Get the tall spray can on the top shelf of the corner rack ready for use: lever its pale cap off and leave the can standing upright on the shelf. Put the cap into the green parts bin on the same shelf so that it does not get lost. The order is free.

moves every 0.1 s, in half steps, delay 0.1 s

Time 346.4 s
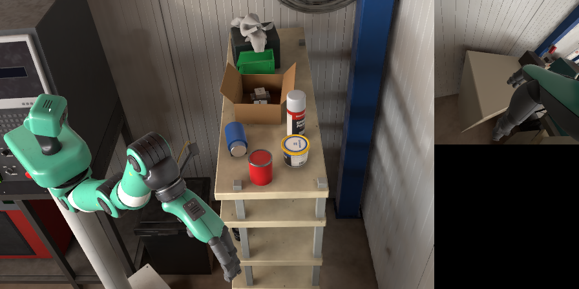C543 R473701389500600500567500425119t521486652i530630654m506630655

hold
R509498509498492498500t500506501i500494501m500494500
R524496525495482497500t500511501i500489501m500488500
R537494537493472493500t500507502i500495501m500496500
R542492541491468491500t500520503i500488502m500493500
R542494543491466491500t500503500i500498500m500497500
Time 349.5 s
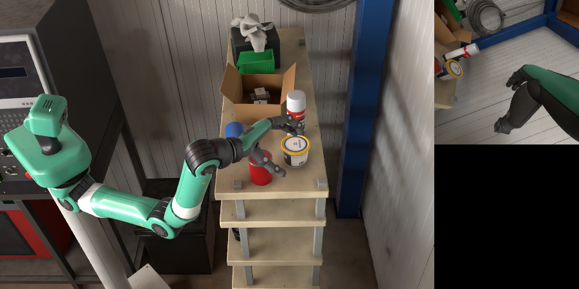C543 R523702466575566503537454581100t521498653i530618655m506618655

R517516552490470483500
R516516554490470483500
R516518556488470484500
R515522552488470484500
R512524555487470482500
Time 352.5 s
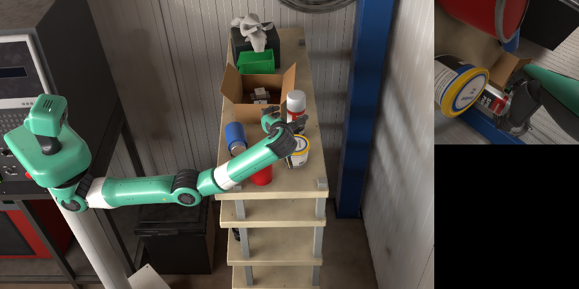C543 R534738545563524574422519560091t522504654i530615655m506616655

R524508531t500503500i500497500m500495500
R515504518i500497500m500496500
hold
R502500500i500501500m500499500
Rt500506500i500498500m500498500
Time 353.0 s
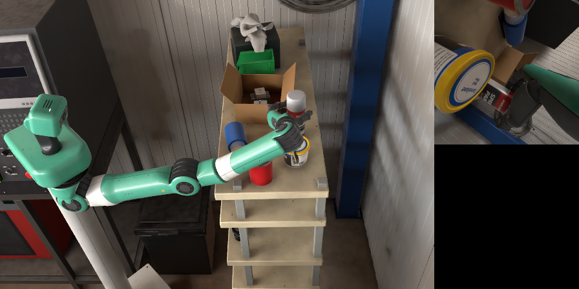C543 R538740551563524574422519560083t522507653i530612655m506609655

Rt500501500i500499500m500497500
Rt500504500i500497500m500495500
Rt500503500i500497500m500495500
Rm500495500
Rt500503500i500497500m500495500
Rt500503500i500497500m500500499
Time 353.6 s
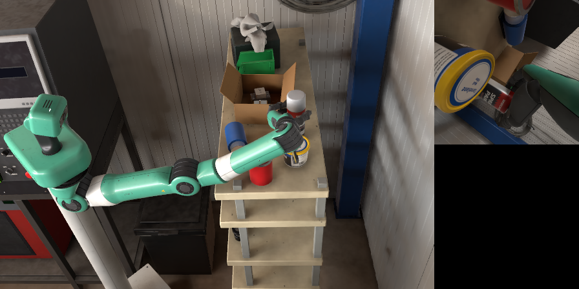C543 R538740551563524574422519560073t522512654i530608655m506604655

Rt500503500i500497500m500501500
Rt500503500i500496500
Rt500503500i500501500
Rt500503500
Rt500503500
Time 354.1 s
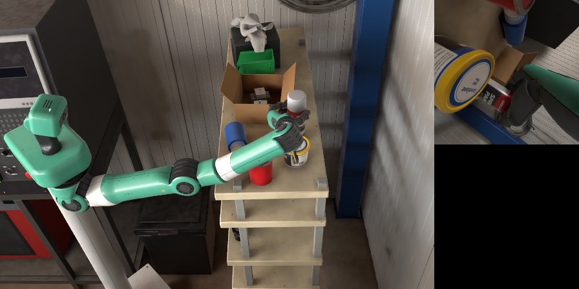C543 R538740551563524574422519560068t522516653i530607655m506604655

Rt500503500i500501500
Rt500503500
Rt500503500i500501500
Rt500503500i500501500
hold
Rt499503500i500501500
Ri500501500
Rt500499500
Rt501514497i500490500m500494499
Rt502529493i500480499m500488498
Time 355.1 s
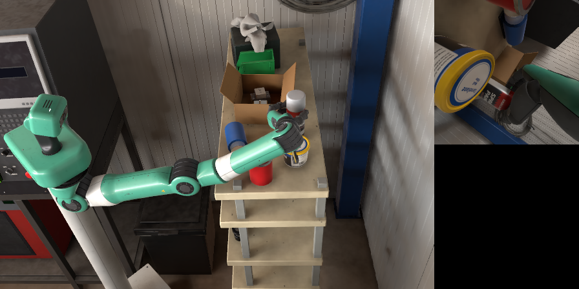C543 R538740551563524574422519560064t521522654i530610655m506605655

Rt503538489i500474498m500485497
hold
Rt503538489i500473497m500483497
hold
Rt504538488
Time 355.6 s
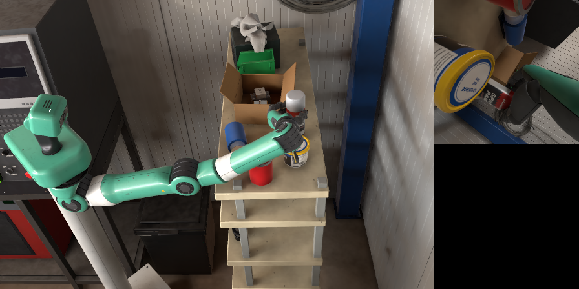C543 R538740551563524574422519560059t521525653i530606655m506603655

Ri499475497
R498492498
R495482497
R487468496
R481460493
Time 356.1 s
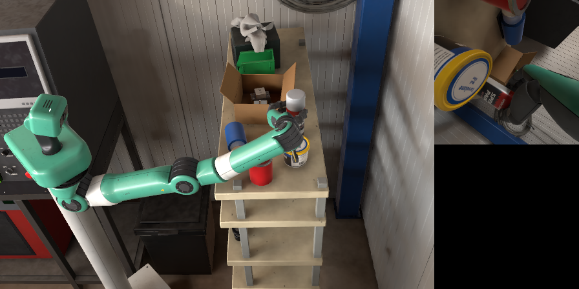C543 R538737550563524574422519560058t522525653i529606655m505603655

R472456486
R461450481502502500500
R451452479
R440456474500500500500
R434462463
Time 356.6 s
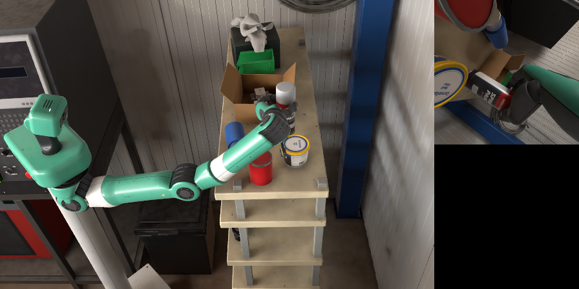C543 R527725545564524573423519561058t523525653i529606655m505603655

R431470455502500500500
R429478453502500500500
R428484449500500500500
R428486449500502500500
R426488450
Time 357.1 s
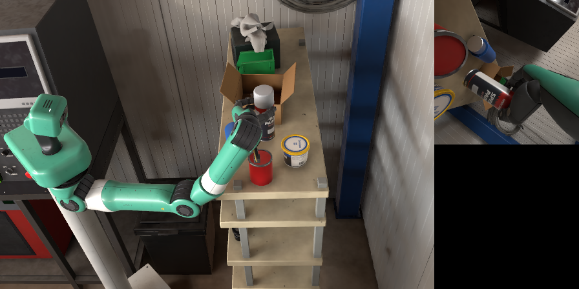C543 R508719532565524572424520562058t523525653i529606655m505603655

R427492452
R427494454502500500500t501538488i500474497m501484497
R429506455502502500500
R435522454502504500500
R456540458500506502500
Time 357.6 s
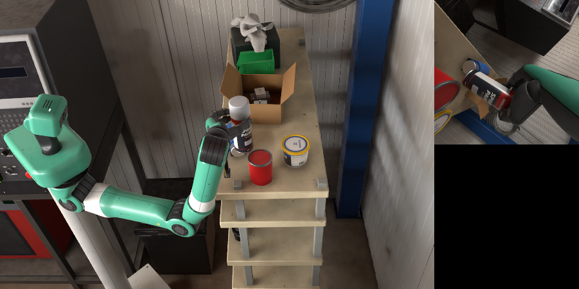C543 R487720518568523569427520565058t522525653i530606655m506603655

R475554465500510502500
R488556473500512500500
R493552477500512500500
R497544478500510502500
R498538482500508502500
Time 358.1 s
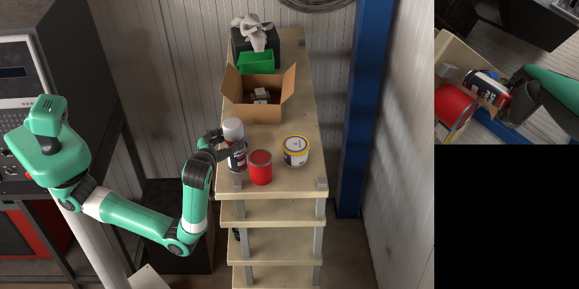C543 R483733510575523562434520573058t522525653i530606655m506603655

R498528486500506500500
R498520486
R500512488
hold
hold
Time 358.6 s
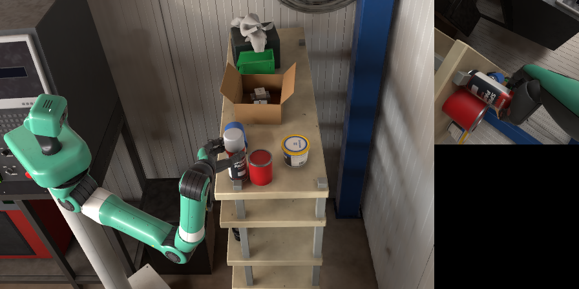C543 R483740507577523559437519575058t522525653i530606655m506603655

hold
R498502500
R498504500500502500500t501529492i500480498m500487497
R500504500t501510499i500493500m500496500
Rt501500500i500501500m500501500
